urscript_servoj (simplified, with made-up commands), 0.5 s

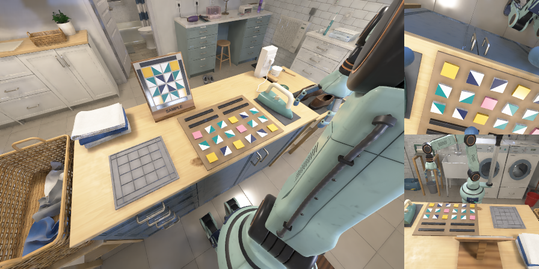R joints 68 5 98 9 73 -150, 171 -384 251, -1 0 -100, 19 98 0, 123, tips 0 -70 147, 60 35 147, -60 35 147. Torso joints 222. Base. Camera 41 175 601, 53 -29 -79, -48 -88 0
servoj([1.1898, 0.0804, 1.7170, 0.1615, 1.2826, -2.6133])
rq_move(34)
set_thumb([0.000, -0.070, 0.147])
set_index([0.060, 0.035, 0.147])
set_middle([-0.060, 0.035, 0.147])
set_torso([0.222])
set_base([0.000, 0.000, 0.0000])

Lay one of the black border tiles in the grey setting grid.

servoj([0.9033, 0.1428, 1.6333, 0.1466, 1.2570, -1.8504])
rq_move(98)
set_thumb([0.000, -0.057, 0.147])
set_index([0.041, 0.024, 0.147])
set_middle([-0.041, 0.024, 0.147])
